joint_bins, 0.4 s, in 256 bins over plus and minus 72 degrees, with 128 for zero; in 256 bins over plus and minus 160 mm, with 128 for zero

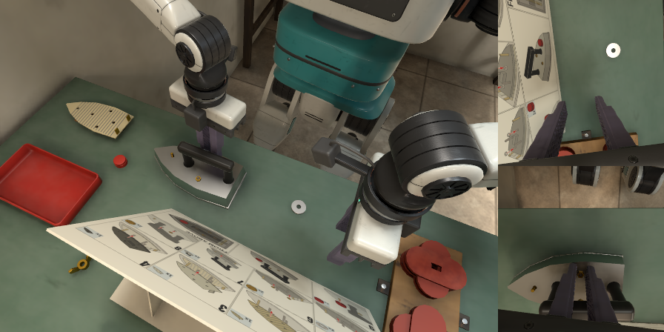R joints 104 33 -110 114 -87 73 -99, 400 -112 57, 4 0 -100, 1 100 0, 15. L joints 100 43 -97 103 -83 88 -23, 458 187 114, 0 -1 -100, -99 -14 0, 46. Torso joints 315. Base. Camera 666 118 580, -46 -24 -86, -52 85 4

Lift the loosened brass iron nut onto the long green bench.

128 126 128 127 128 129 152 15 128 128 128 128 128 128 128 91 128 128 128 128
